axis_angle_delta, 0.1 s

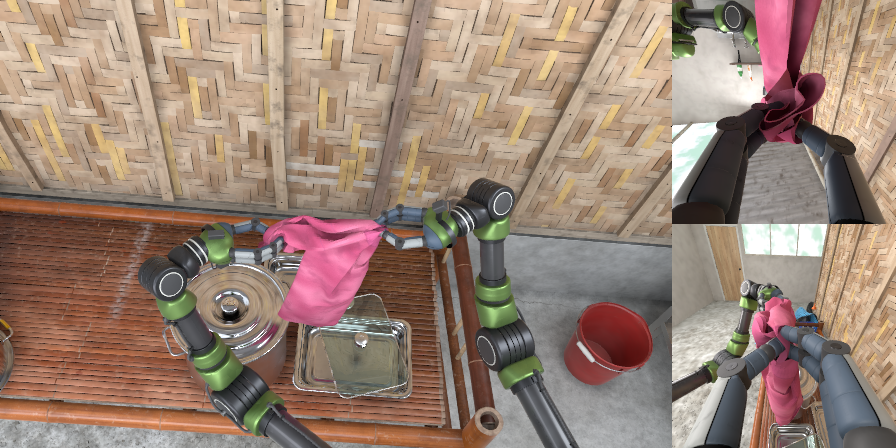R 548 250 814, 2 99 -14, 99 0 12, 0, tips 0 -5 146, 12 5 147, -12 6 147. L 525 464 774, 17 -99 0, 98 17 9, 0, tips 0 7 145, 12 -8 148, -12 -8 148. Camera -176 384 1783, 60 -3 -80, 4 -100 7

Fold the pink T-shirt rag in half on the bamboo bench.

right position: -0.5 -0.3 -1.6; rotation: 0.41 -0.91 -0.08 6.3; thumb: 0.0 3.0 -2.0; index: 0.0 -2.3 -1.3; middle: 0.0 -2.6 -1.4
left position: 0.0 0.1 0.8; rotation: 0.54 -0.83 0.13 4.0; thumb: 0.0 -2.9 -1.8; index: 0.0 2.6 -1.4; middle: 0.0 2.7 -1.5
